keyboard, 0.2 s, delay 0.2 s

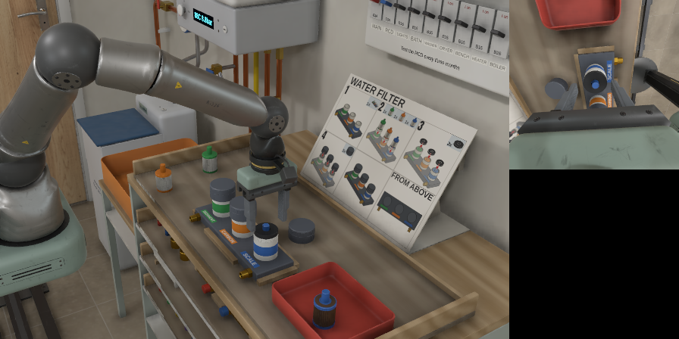R 25 634 980, 0 100 0, -86 0 -50, 63. Camera 752, 0 47 88, 100 0 0

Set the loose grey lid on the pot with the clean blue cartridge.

> d29 f3 w33 z11
